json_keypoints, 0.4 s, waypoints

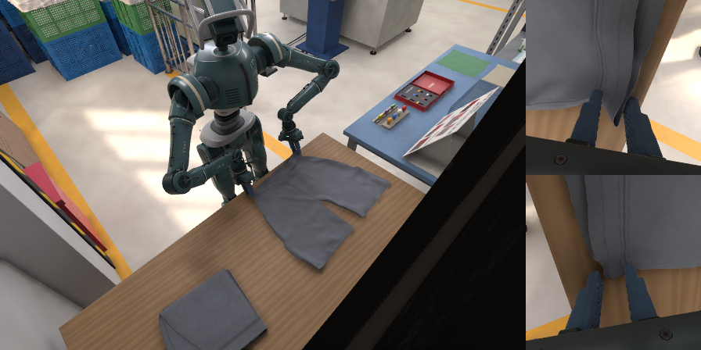R 272 -160 826, 39 -2 -92, 92 1 39, 24. L 270 184 834, 38 0 -92, -92 1 -38, 24. Base. Camera 937 -690 1945, -47 44 -76, 72 69 -5
{"right": {"points": [226.2, -157.3, 936.9, 252.1, -160.3, 817.7, 292.9, -160.0, 834.7]}, "left": {"points": [223.7, 185.0, 944.3, 249.4, 184.6, 825.0, 290.3, 184.3, 842.0]}, "base": [0.0, 0.0, 0.000]}

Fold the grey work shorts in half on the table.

{"right": {"points": [224.9, -157.4, 939.5, 249.2, -160.4, 819.7, 292.8, -160.0, 837.8]}, "left": {"points": [223.0, 185.0, 946.8, 247.3, 184.7, 826.9, 290.9, 184.4, 845.1]}, "base": [0.0, -0.1, 0.000]}
